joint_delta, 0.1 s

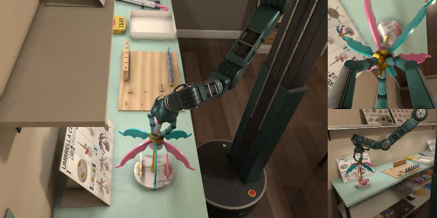R joints -32 46 66 -46 -104 -91, 601 216 277, 20 2 -98, -36 93 -6, 21, tips 0 -20 151, 16 9 151, -15 9 151. Torso joints 833. Base. Camera 881 903 1183, -27 -63 -72, -94 32 7

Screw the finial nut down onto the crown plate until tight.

R499499506496493503485t500528482i470478476m530480477 B500500500
